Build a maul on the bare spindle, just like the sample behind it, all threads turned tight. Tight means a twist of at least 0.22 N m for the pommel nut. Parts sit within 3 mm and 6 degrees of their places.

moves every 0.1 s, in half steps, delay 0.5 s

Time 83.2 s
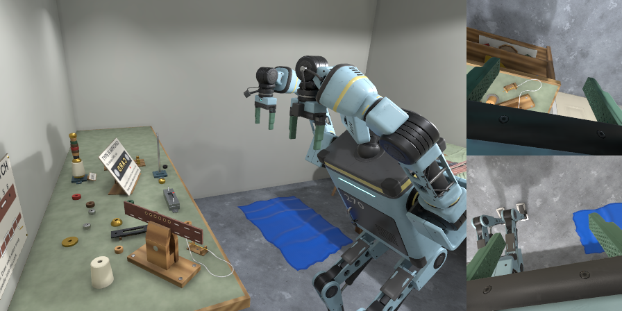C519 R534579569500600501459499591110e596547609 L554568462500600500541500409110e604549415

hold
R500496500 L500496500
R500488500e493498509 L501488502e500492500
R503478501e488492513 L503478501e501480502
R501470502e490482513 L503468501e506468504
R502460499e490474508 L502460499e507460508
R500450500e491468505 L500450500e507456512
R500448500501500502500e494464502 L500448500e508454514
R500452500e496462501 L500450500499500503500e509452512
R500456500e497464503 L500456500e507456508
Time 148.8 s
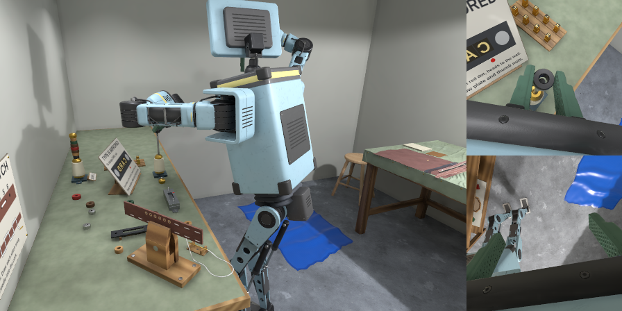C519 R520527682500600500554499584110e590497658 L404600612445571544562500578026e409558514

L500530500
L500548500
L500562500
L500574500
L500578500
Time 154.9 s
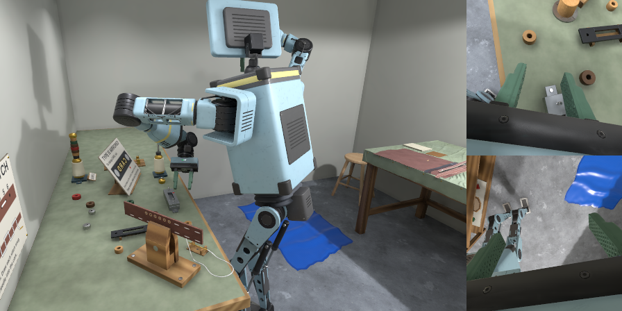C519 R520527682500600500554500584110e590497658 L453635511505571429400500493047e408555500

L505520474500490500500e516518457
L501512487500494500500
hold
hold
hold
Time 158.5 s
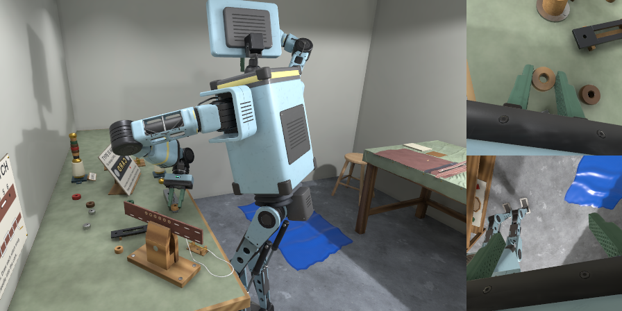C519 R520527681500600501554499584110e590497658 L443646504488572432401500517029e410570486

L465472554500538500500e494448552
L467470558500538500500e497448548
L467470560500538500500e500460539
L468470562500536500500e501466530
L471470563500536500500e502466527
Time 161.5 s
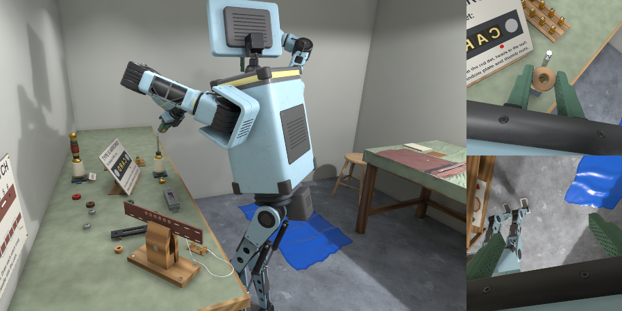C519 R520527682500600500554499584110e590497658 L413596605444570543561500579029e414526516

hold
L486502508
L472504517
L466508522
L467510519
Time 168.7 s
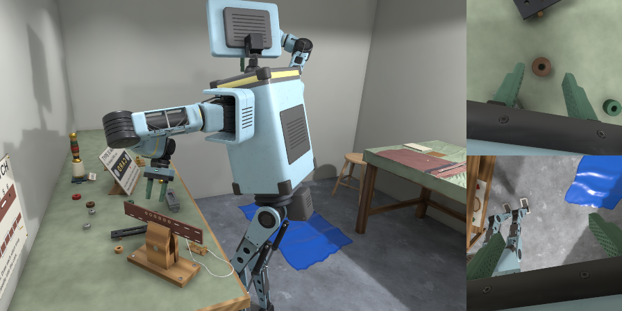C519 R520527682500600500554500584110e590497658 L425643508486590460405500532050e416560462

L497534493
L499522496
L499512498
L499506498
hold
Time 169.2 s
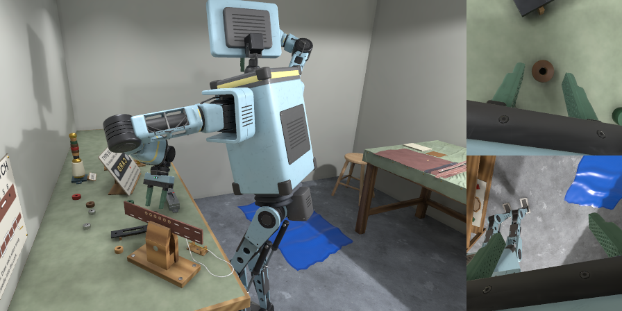C519 R520527682500600500554499584110e589497658 L424653506486590460405500532050e416564463

hold
L500500500502500499470
hold
L500498500500500500500
hold
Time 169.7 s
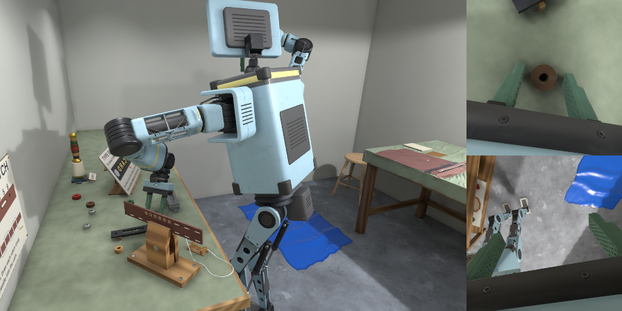C519 R520527682500600500554499584110e590497658 L424657505486591460405500532050e416566463

hold
hold
L499490509500506500500
L496480519500514500500
L492472529500522500500
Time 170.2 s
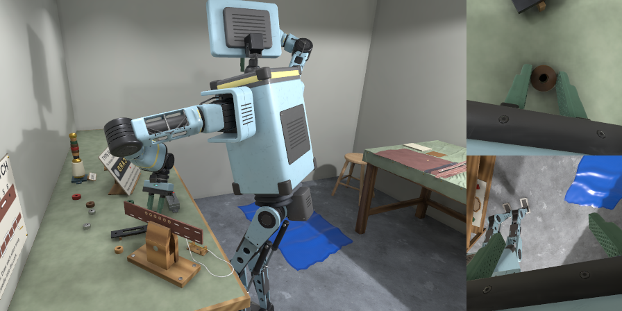C519 R520527682500600500554499584110e590497658 L424657505487591460405500532033e416566463

L491470538500528500500e487482527
L490468547500534500500
L489468554500536500500
L489468556499538498500
L488466558500538500500
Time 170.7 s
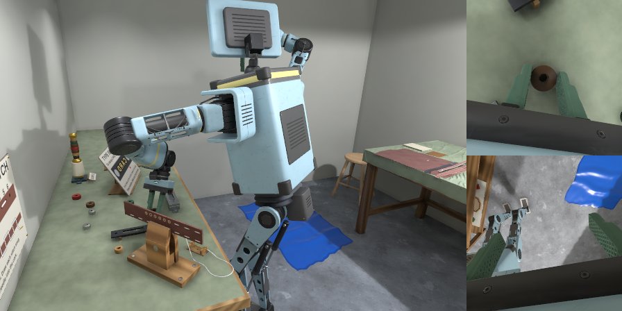C519 R520527682500600500554499584110e590497658 L423654508483591462409500541033e415564464

L487466561500538500500
L488466563500538500500
L489464566500538500500
L489462571500538500500e488468547
L488458575500538500500
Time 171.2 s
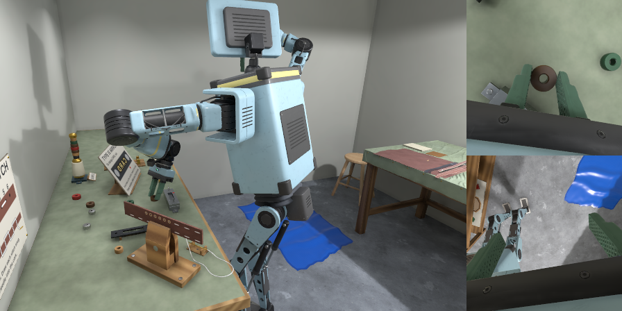C519 R520527682500600500554499584110e590497658 L420645522471591470428500569033e411560474

L488454580500538500500
L489452583502538499500
L489450588502538499500
L490446590500538500500
L490446590500538500500
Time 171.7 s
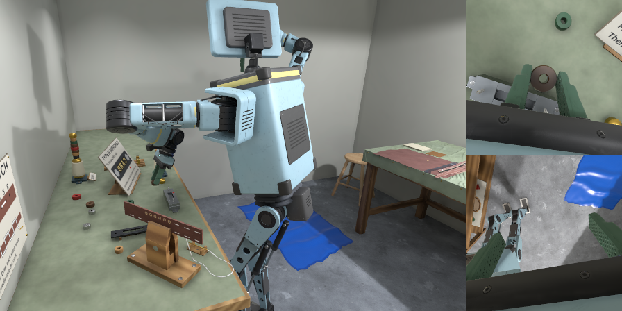C519 R520527682500600500554499584110e590497658 L417634541462591482457500590033e408553487

L492446589500538500500
L495448586501540502500e508464542
L494450579503538501500
L497452574502538499500
L497456570500538500500
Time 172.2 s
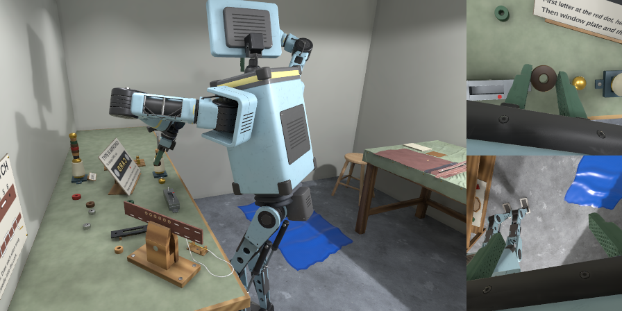C519 R520527682500600500554499584110e590497658 L415620565458591496492500600033e408544500

L497454570500540500500
L496456568500538500500
L495458564500538500500
L496466557500534500500
L494472550502528499500
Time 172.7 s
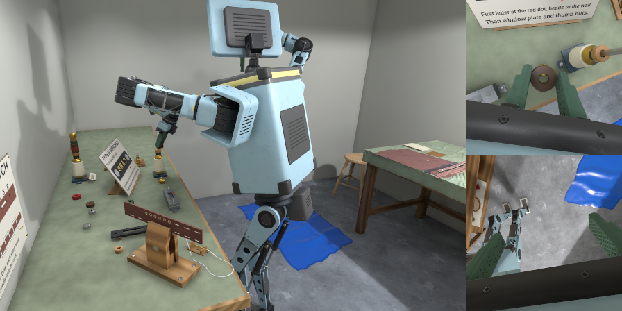C519 R520527682500600500554499584110e590497658 L414607586460591512528500596033e410537509

L493482537502520499500
L490490525500514500500
L495496515
L498500505
hold
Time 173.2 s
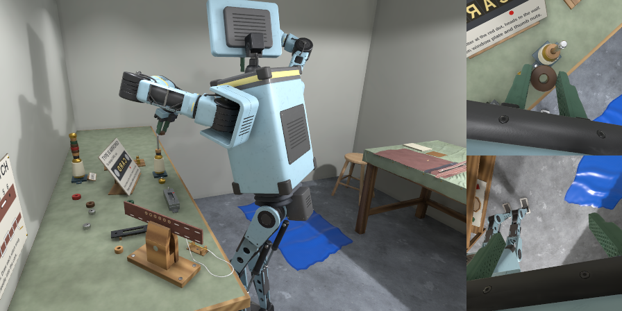C519 R520527682500600500554499584110e590497658 L413597603466591524558500582033e412534515

hold
L490502506e502496506
L478504515
L474508521
L475514518
L481512512
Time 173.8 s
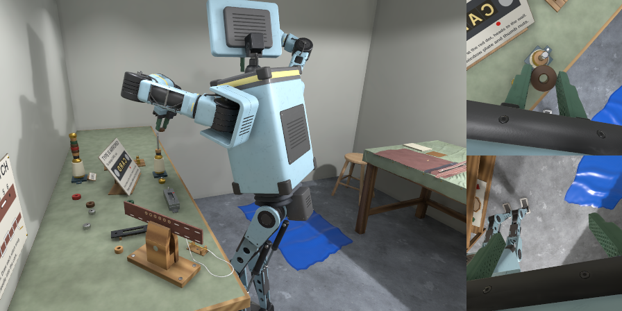C519 R520527682500600500554499584110e590497658 L411596607467591527562500578033e412534517

L490508506
L497510503
L499512503
L500514500
L500514500
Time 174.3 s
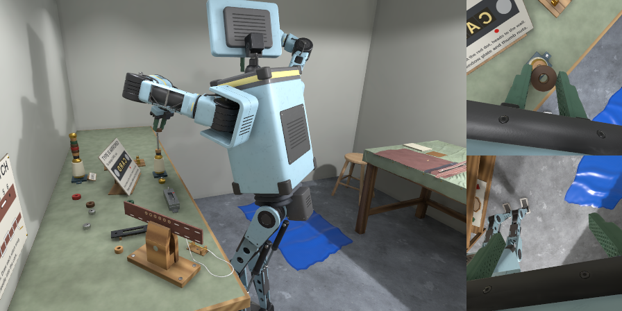C519 R520527682500600500554499584110e590497658 L406598611467591526562500578033e413536520

hold
L500502500
hold
hold
L500514500
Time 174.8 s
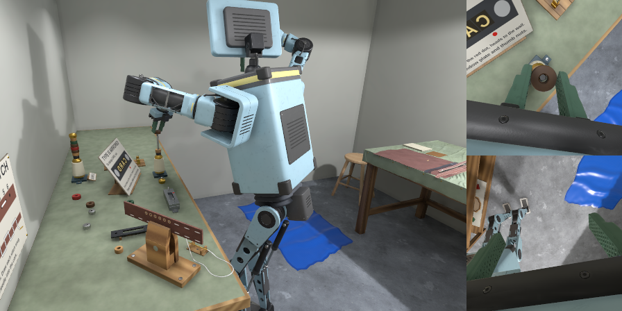C519 R520527682500600500554499584110e590497658 L405601611467591527562500578033e412538521

L499532498
L499552498
L500562500e498524507
L501562502e500526511
L500552500
L500540500
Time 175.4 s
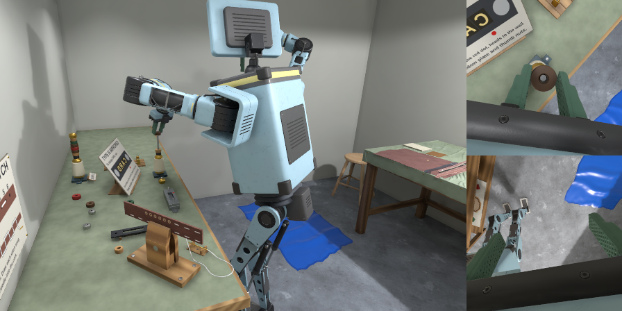C519 R520527682500600500554499584110e590497658 L405604611467591527562500578033e412540521

L500524500
L500512500
L500508500500500500517
hold
hold
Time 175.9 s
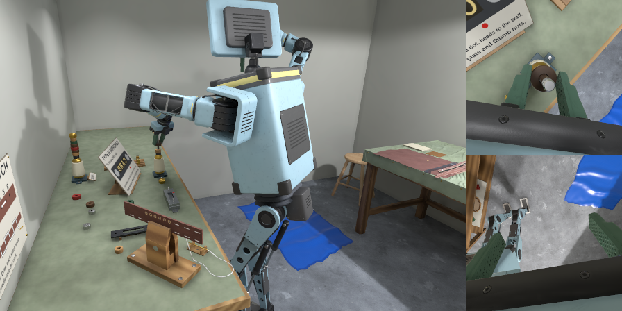C519 R520527682500600500554499584110e590497658 L405619611467591526562500578033e412547523

hold
hold
hold
L503492497
L506486493
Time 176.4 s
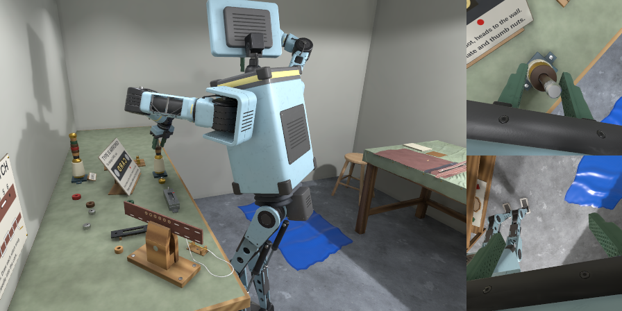C519 R520527682500600500554499584110e590497658 L405621611467591527562499578050e412548523

L508478488
L511474483500502500500
L511470472
L506470459501504502503
L495476442501506502500
L479486429501508504500e489486423
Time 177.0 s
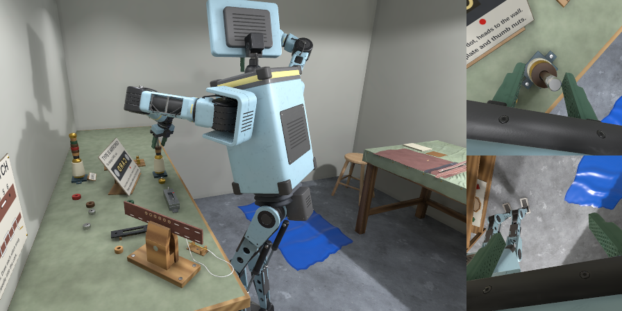C519 R520527682500600500554499584110e590497658 L406619610467591527562500578050e412547522

L460496419503506503500e492492407
L442502417503504503500e496502401
L428498419504502505500e502504400
L420490426504500505500
L415480434505494507500
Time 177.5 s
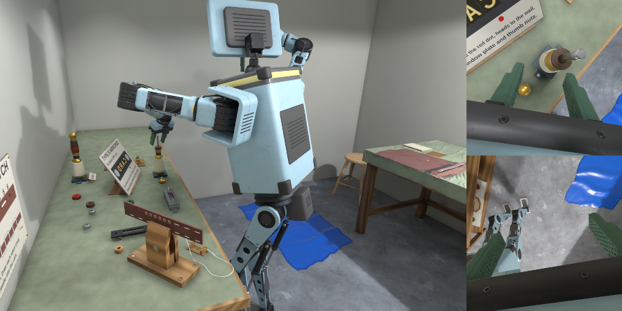C519 R520527682500600500554500584110e590497658 L405612597467590529566500575053e409542507

L410474440505490507500
L406470444507488506500
L404472447507488508500
L402478448505486509500e509498469
L402484446505486509500e507500478
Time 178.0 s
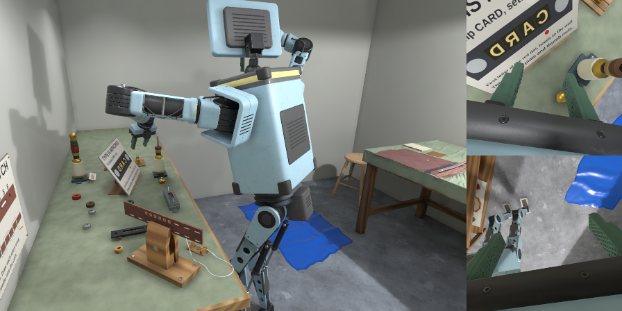C519 R520527682500600500554500584110e590497658 L386610576463587533566500575053e410543483

L401494444506488510500e507508478
L405506443506490510500e505514481
L409518441506490510500
L415534441506492510500
L419544441507494512500
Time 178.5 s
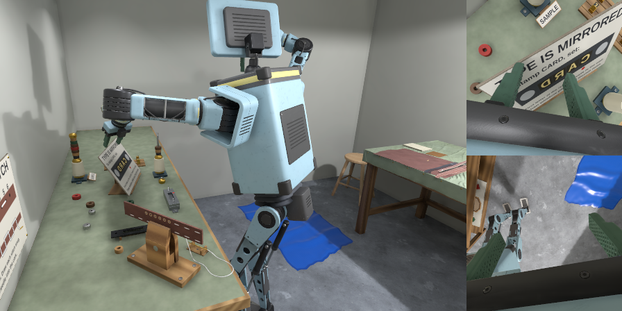C519 R520527682500600500554500584110e590497658 L359603562453582533557500582053e412543473

L424552442504494511500
L439556453504496509500
L457556467503496507500
L478546481
L491534493501500502500
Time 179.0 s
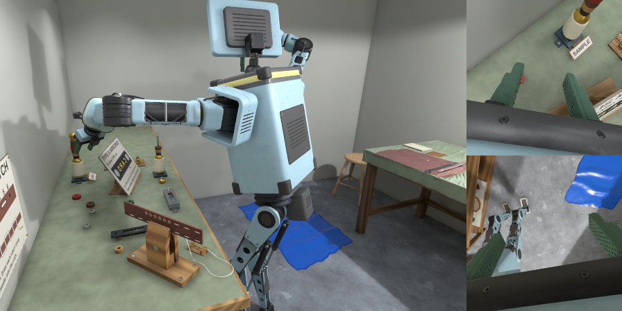C519 R520527682500600500554499584110e590497658 L335610546443575534550500586053e413549469

L497518499
hold
hold
hold
L503520501e498502505
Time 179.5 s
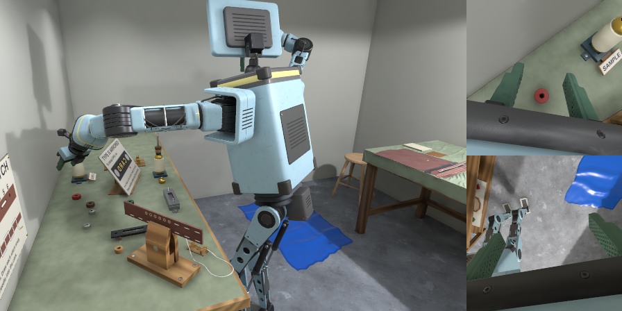C519 R520527682500600500554499584110e590497658 L324623538438571534548500588053e412557471

L506542504e496512512
L509560507
L510562509
L515564511
L515548511
L511528506
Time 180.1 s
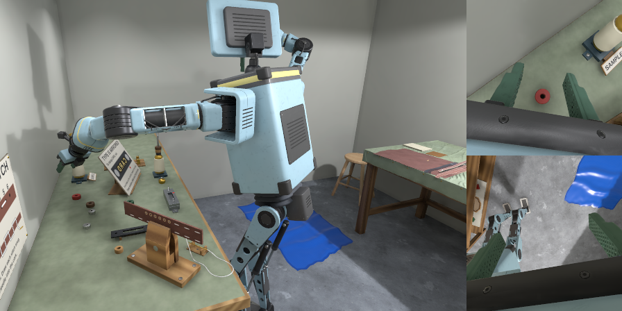C519 R520527682500600500554499584110e590497658 L325627538438571534548500588053e412558472

hold
hold
hold
L499528503
L498556505
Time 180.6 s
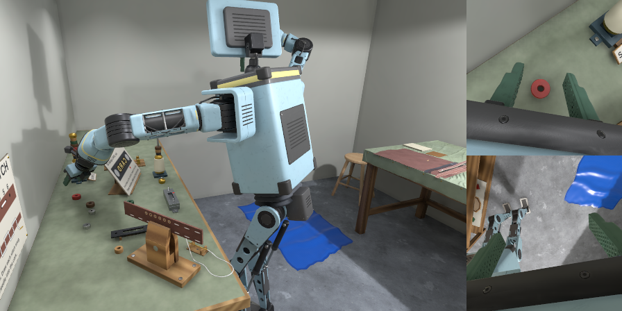C519 R520527682500600500554499584110e590497658 L328641541438571534548500588053e412565476

L500566504500498500500
L498552501
L499536498
L499520498
L500510500
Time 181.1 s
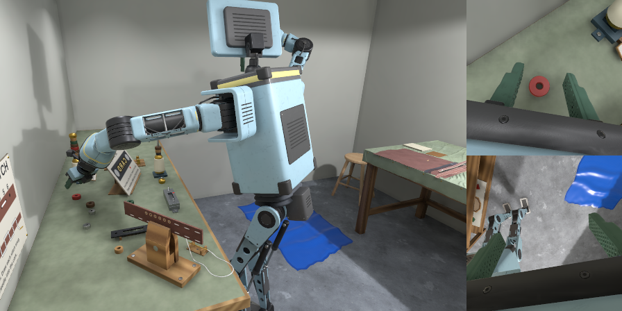C519 R520527682500600500554499584110e590497658 L328648542438571534548500588053e412569478

hold
L500504500
hold
L500500500500500500469
hold
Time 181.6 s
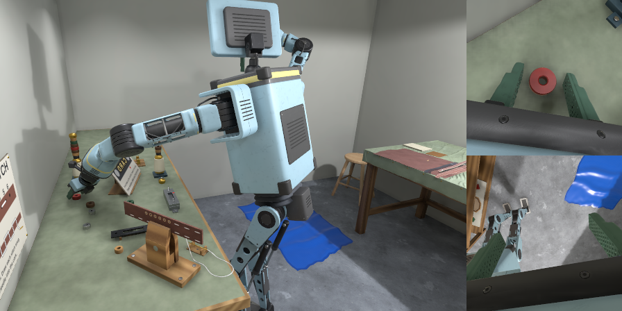C519 R520527682500600500554499584110e590497658 L328657542438571534548500588053e412575482

hold
hold
hold
hold
L500490500
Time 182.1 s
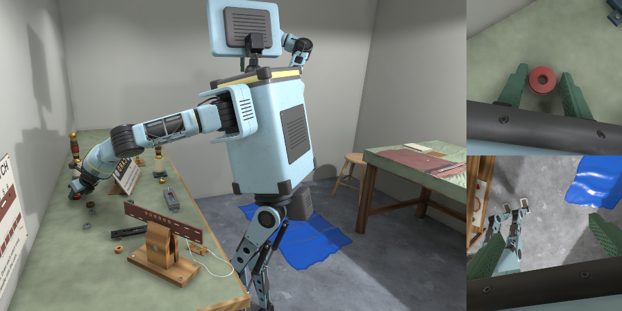C519 R520527682500600500554499584110e590497658 L328657542438571534548500588035e412575482

L502480499
L502472499
L499466498
L499462498
L502462499
L499454496
L494446496
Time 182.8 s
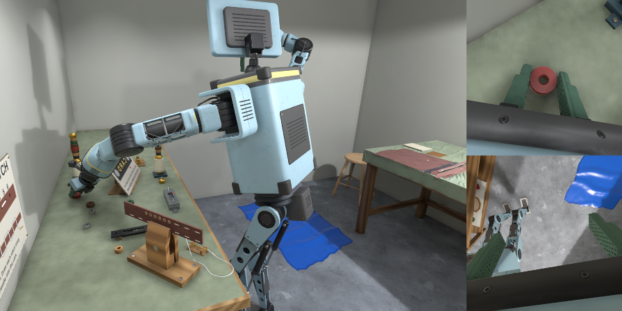C519 R520527682500600500554499584110e590497658 L328654542438571534547500588034e412573480

L488436492
L484428487
L484424487e502456482
L488428492e502458484
L495456498
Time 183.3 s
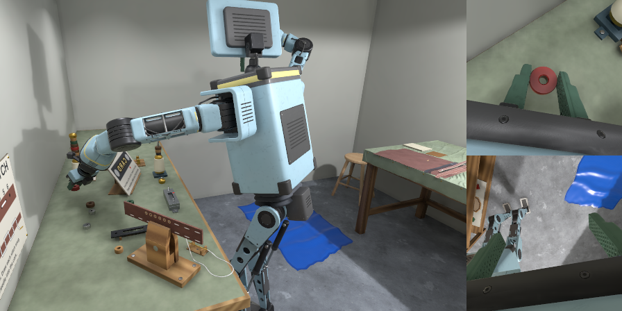C519 R520527682500600500554499584110e590497658 L328643541438571534547500588034e412565476

L499484498
hold
hold
L507486508500502500500
L517470517
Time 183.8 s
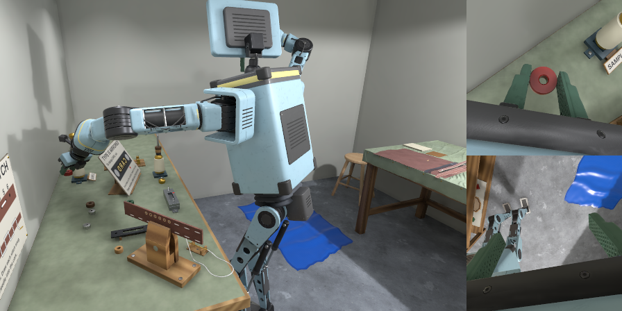C519 R520527682500600500554499584110e589498658 L324624539438570534547500588034e412556472

L532458528502504499500
L547454539502506499500
L559448552500508500500
L568446559500508500500
L573450560500506500500
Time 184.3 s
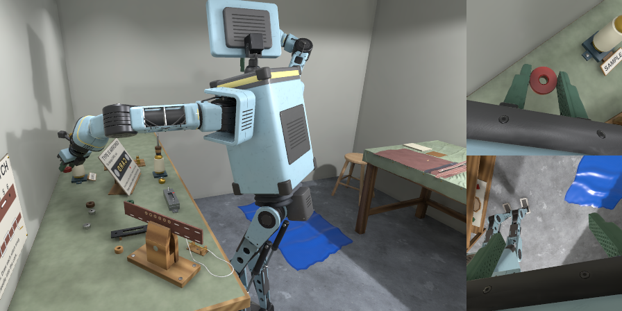C519 R520527682500600500554499584110e590497658 L325621539438571534548500588034e412554470

L573456562500504500500e500474506
L578462562500504500500
L580466561
L582474563499502498500
L582476563
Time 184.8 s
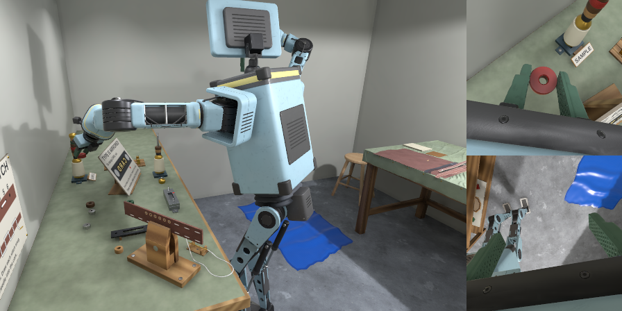C519 R520527682500600500554499584110e589497658 L340608552440570538553500585034e414549467

L584482562
L586488561
L588490562e488482558
L588494560
L586494561498502501500
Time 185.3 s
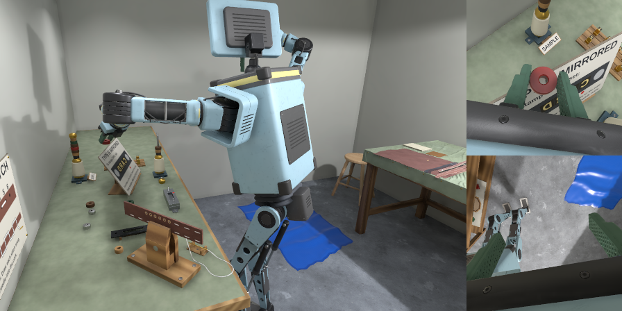C519 R520527682500600500554499584110e590497658 L362598568441571539555500583034e412544473

L586494561500506500500
L588496562500508500500
L586496561500508500500
L574498557500506500500
L560500550500506500500e507492562
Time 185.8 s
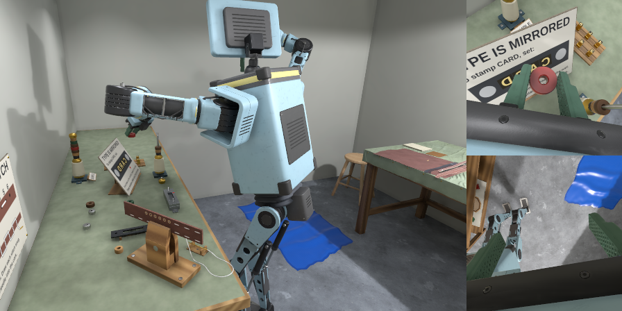C519 R520527682500600500554499584110e589497658 L386595585441571539555500583034e409541489

L539502539500506500500e507492547
L517502528
L506504515
L502500506
hold
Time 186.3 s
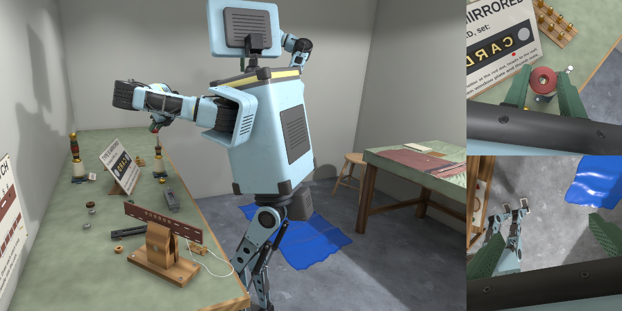C519 R520527682500600500554499584110e590497658 L408594600444571543560500580034e410539508

hold
L487502510
L472504522
L465508526
L468512523
